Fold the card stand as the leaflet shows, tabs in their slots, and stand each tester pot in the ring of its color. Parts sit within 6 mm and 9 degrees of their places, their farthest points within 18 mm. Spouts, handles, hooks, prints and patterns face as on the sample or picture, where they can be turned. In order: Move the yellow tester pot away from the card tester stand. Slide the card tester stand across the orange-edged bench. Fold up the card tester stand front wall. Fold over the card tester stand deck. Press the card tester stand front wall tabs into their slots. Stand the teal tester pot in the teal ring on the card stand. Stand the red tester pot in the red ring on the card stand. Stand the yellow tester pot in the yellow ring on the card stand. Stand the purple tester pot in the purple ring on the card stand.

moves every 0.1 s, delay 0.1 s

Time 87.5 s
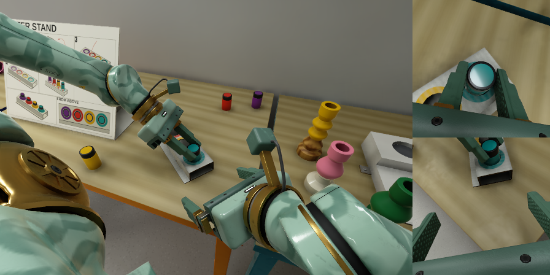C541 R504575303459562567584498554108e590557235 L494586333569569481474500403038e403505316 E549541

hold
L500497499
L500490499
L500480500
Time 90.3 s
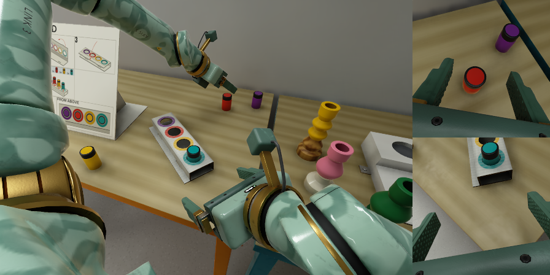C541 R504576303459561567584498554108e590557235 L516577400562566542557500418066e440499335 E549541

L506523506500500500489
L504520503
L501514501
L500506499
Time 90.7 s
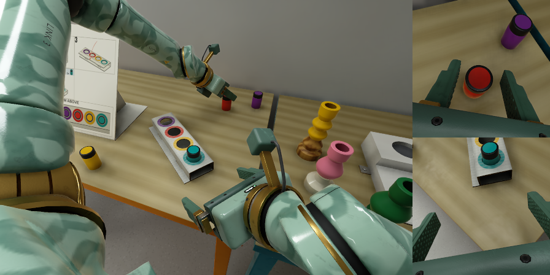C541 R504576303459562567584498553108e590557235 L518586402562566542557500418050e442505339 E549541

hold
hold
L499500500500500500476
hold
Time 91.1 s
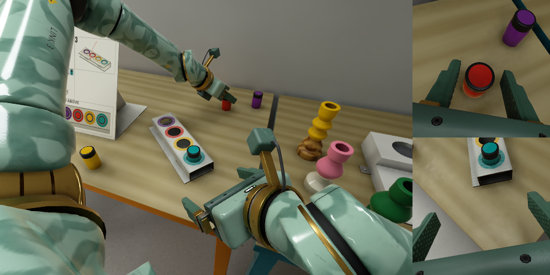C541 R504576303459562567584498554108e590557235 L518588402562566542557500418035e442507340 E549541

hold
hold
L500498499
L500490499
L500480500501500500504
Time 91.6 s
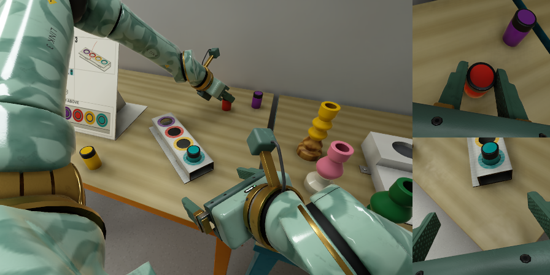C541 R504576303459562567584499554108e590557235 L518587402562566542557500418033e442507340 E549541

L500469499
L499462498
L494460494
L487465488
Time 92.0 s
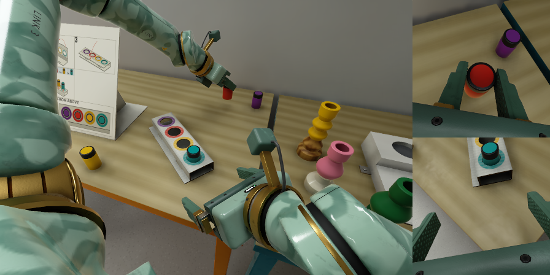C541 R504576303459561567584499554108e590557235 L518574402562566543557500418033e442499336 E549541

L477480478500501500500
L468494470
L463502466
L462503464
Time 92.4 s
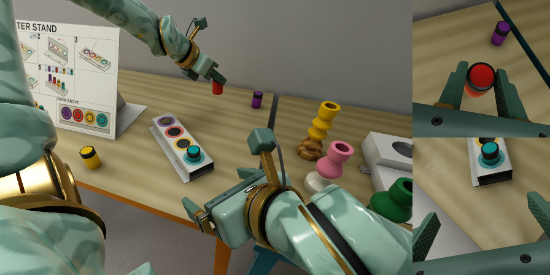C541 R504576303458561567584499554108e590557235 L507567392562566542556500417033e432491327 E549541

L462503463500501501500
L462504464500502501500
L463504465
L463504464
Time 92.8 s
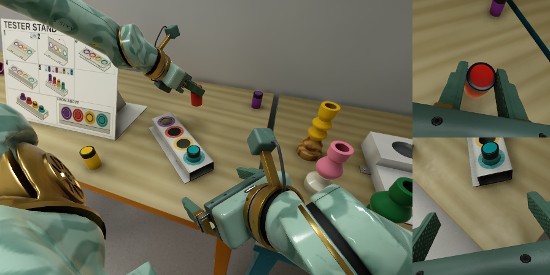C541 R504576303458561567584499554108e590558235 L492569377563566541555500416033e416489315 E549541

L463504463
L463504464499501500500
L465503466499502501500
L468503469
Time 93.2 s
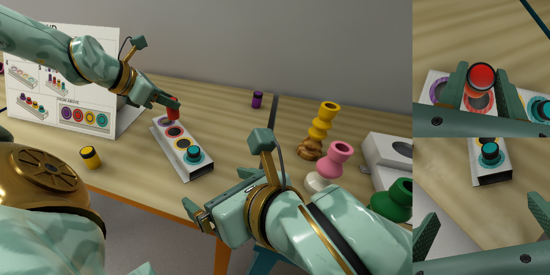C541 R504576303458561567584499554108e590557235 L477570361564566540554500416033e402491299 E549541

L476503476e486504467
L484502484e492502478
L492501492e497500489
L497500497e499500496
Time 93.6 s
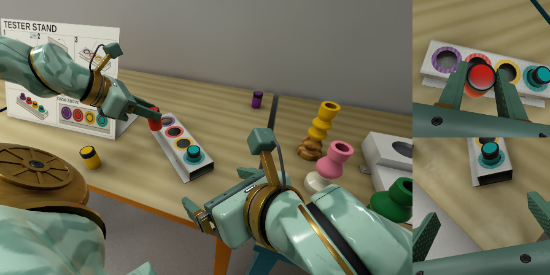C541 R504576303459561567584499554108e590557235 L468571353564566540553500415033e395493285 E549541

hold
hold
L508499504
L516500509
L523502514
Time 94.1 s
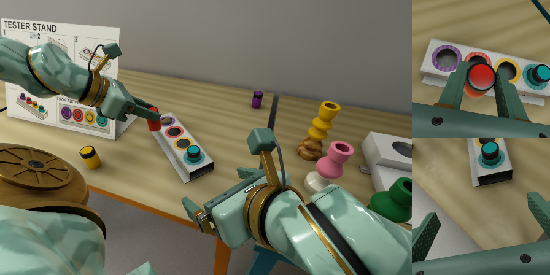C541 R504576303459561567584498554108e590557235 L470571354563567539553500415033e397492288 E549541

L525503515
L518511510501500499500
L509518504
L502518501
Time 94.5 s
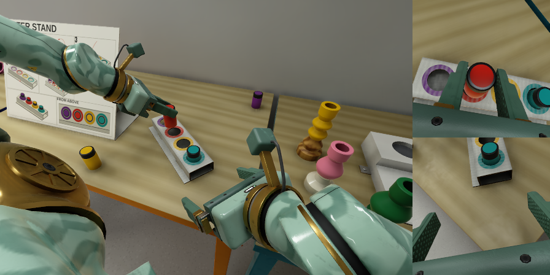C541 R504576303459562567584498553108e590557235 L478574358563567539553500415033e401492298 E549541

L500515500
L500515499
L499516500
L499516500
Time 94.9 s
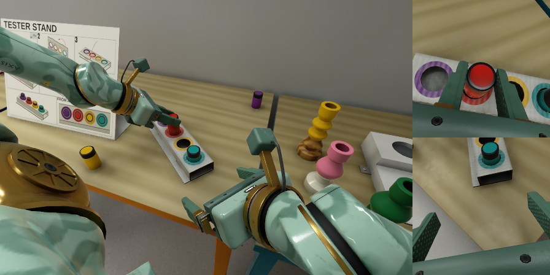C541 R504576303459561567584498554108e590557235 L479581359564566540553500415033e400497304 E549541

L500515500500500500514
L500509499
hold
hold
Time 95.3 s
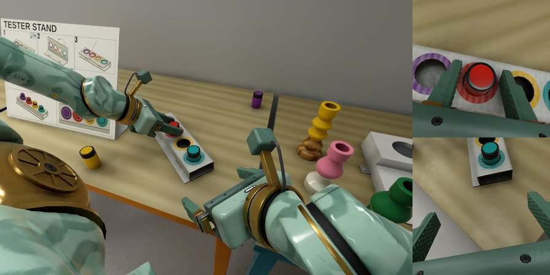C541 R504576303459562567584498554108e590557235 L479587359564566540553500415047e399501308 E549541

L500497500
L500489500
L499478499
L497466497500502501503
